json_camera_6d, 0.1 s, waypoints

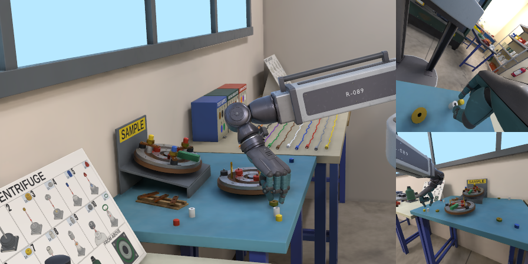R 201 169 1425, 4 98 21, 70 12 -71, 5, tips 16 29 121, 16 62 122, 6 36 85, -8 31 77, -18 32 69. Base. Camera 1369, -4 -98 -21
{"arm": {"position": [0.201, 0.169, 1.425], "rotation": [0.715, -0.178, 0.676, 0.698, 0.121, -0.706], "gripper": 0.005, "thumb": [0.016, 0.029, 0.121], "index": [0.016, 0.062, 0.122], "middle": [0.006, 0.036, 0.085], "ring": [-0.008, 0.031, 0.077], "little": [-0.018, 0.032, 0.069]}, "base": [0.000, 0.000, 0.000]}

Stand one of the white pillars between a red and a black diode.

{"arm": {"position": [0.200, 0.175, 1.425], "rotation": [0.715, -0.178, 0.676, 0.698, 0.121, -0.706], "gripper": 0.000, "thumb": [0.015, 0.038, 0.118], "index": [0.017, 0.055, 0.120], "middle": [0.006, 0.034, 0.081], "ring": [-0.008, 0.030, 0.073], "little": [-0.016, 0.031, 0.065]}, "base": [0.000, -0.001, -0.001]}
